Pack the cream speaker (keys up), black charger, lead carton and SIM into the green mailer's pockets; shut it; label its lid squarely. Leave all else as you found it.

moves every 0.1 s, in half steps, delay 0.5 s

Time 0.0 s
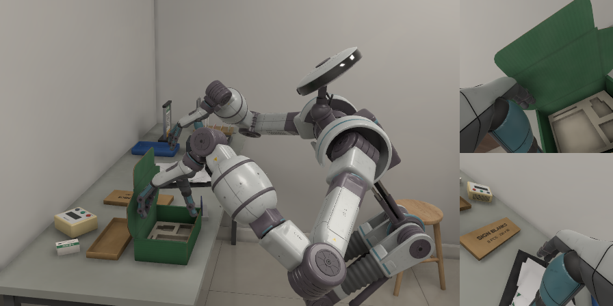C518 R460647712500600500400500499119t521486652i530630654m506630655e530645805 L455650565500600501600500500119t522514652i530370654m506370654e555660506

hold
R490500489500504500500t500503501i500497501m500496500 L507486499
R475502469500512500500t500507501i500493501m500493500e462482473 L518464499
R471504462503526499500t500510501i500490501m500490500e450452470 L525438498500498500500e495452482
R477500469505542498500t500510500i500490500m500490500e445428470 L527416499500496500500e494424475
R485498480505552498500t500510500i500491500m500489500e447422467 L522406499500494500500e489414477
R489498486503552497500t500510500i500490500m500489500e452424467 L513406500500492500500e472432494
R489502486503548497500t500511500i500490500m500489500e457424465 L507412499500490500500
R489502486503546497500t500511500i500490500m500490500e467408471 L503416499500490500500
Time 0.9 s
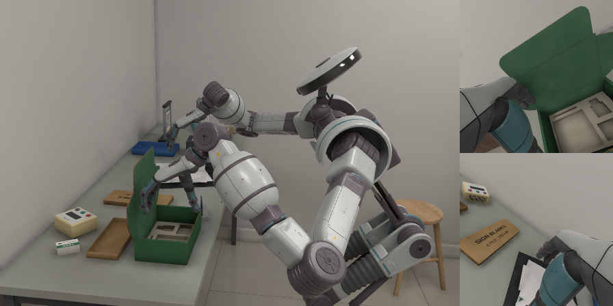C518 R457647708501600500400501506112t521492653i530623655m506625654e526644803 L457645565500600501600500500119t522514652i530370654m506370654e554659506

R489500486503544497500t500511500i500490500m500490500e472390469 L502420501500490500500
R492498490503544497500t500501500i500500499m500499500e477386465 L504418500500490500500
R493498490502546496500t500511499i500494499m500496499e478390457 L506416501500490500500e460444515
R491498491502550496500t499500500i500497500m500497500e481394451 L504420500500492500500e486428498
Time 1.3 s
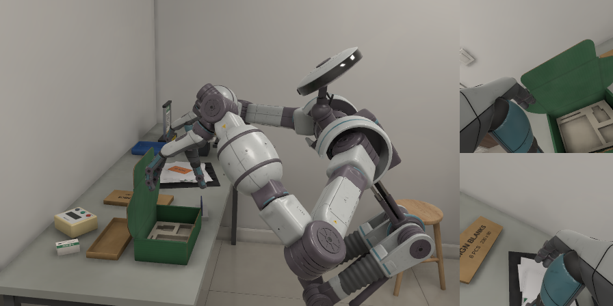C518 R454647704504600503409502542085t521505653i530610655m506611654e515628796 L462625565500600500600500505119t522514652i530370654m506370654e551643502

R489498490503554495500t500503500i500496500m500495500e480404442 L503438499499494502500e502430492
R490498489503556495500t501509500i500494500m500497500e480416438 L503460499499496502500e505452494
R491498487503556495500t501500500i500499500m500499500e482428439 L501482498e504478495
R492500490503550495500t500498500e487444448
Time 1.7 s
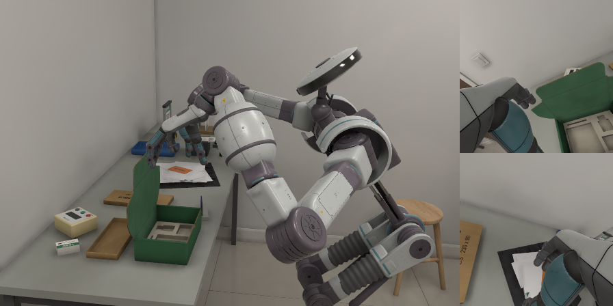C518 R452648702507600504429502570067t522514653i530602654m506602654e508607789 L462607565500600500599500513119t522514652i530370654m506370654e540635506

R493500492502538496500e490464460
R494498495501524498500e494478475
R498500499501510498500e497490488
hold
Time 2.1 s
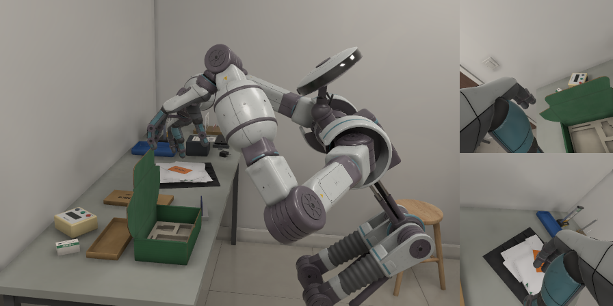C518 R450648700511599501463503593053t522523653i530595654m506597654e504586777 L463595565500600500599500517119t522514652i530370654m506370654e538621506

hold
hold
B500500498
B501499489
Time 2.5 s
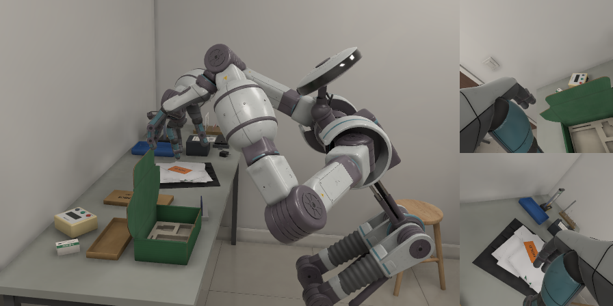C518 R448648698514599499487503599058t522519653i530597654m506597654e502577768 L463595565500600500599500517119t522514652i530370654m506370654e539621505

B503498476
B504497463
B505496452
B506495442
L501498503500498500500 B507494434
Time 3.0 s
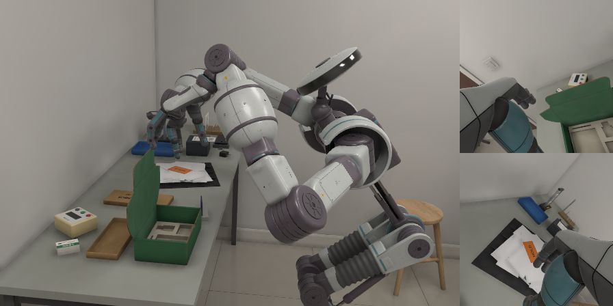C518 R449648699514599499488502599058t522519653i530597654m506597654e502577768 L463595565500600500599500517119t522514652i530370654m506370654e539621505

B508493428
B508493425
L499500502 B508493424
B508493426
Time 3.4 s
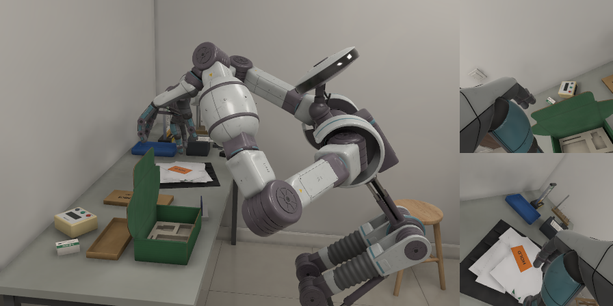C518 R452648718514599498498502600058t522518653i530597654m506597654e512577781 L452595583500600500600500507119t522514652i530370654m506370654e522621516

B508494430
R501500498 B507495436
B506495444
B505496454
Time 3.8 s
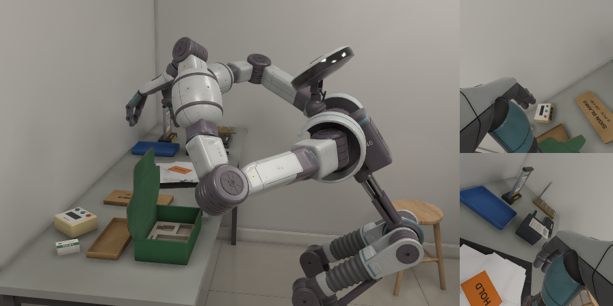C518 R465648756513599495519502598058t522518653i530597654m506597654e537577805 L437595625500600500599500486119t522514652i530370654m506370654e490621544

B504497465
B502498478
hold
hold
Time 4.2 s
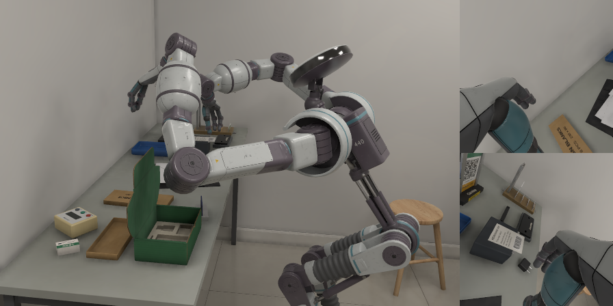C518 R485648791512599492539503592058t522518653i530597654m506597654e566577824 L430595669500600500594500466119t522514652i530370654m506370654e466621579

hold
hold
hold
hold
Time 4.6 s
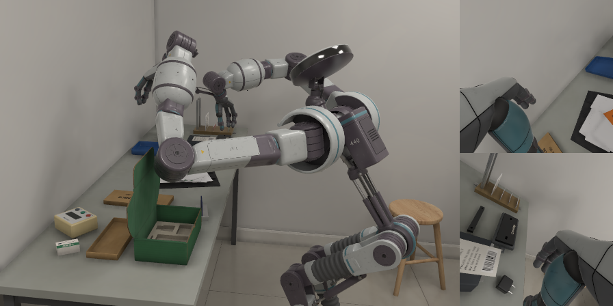C518 R499648807511599491549503587058t522519653i530597654m506597654e583577831 L431595692500600500590500455119t522514652i530370654m506370654e456621598

hold
hold
R498520504e499494497
R496546509e493484490
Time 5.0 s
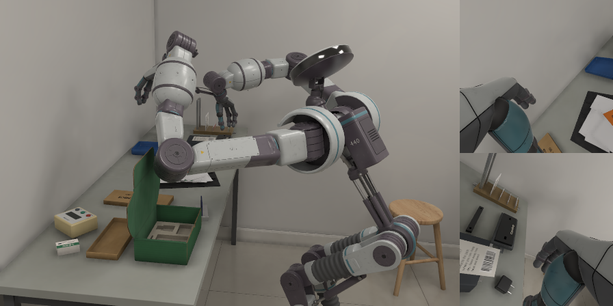C518 R499648806511599491549502587058t522518653i530597654m506597654e583577831 L431595691500600500590500455119t522514652i530370654m506370654e456621598

R491568515e485478484
R489582519e482500492
R491586520500502500500e484524501
R493588519
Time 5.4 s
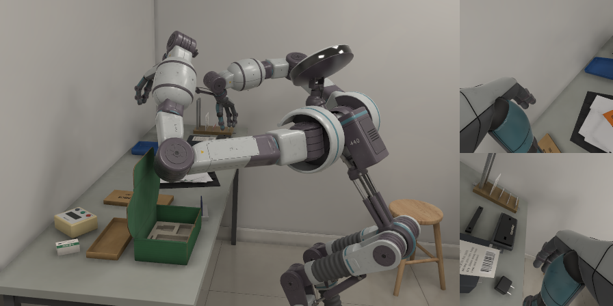C518 R499648807511599491549502587058t522518653i530597654m506597654e583577831 L431595691500600500589500455119t522514652i530370654m506370654e456621598

R493578515
R495568506501500503500
R499554502
R500540500
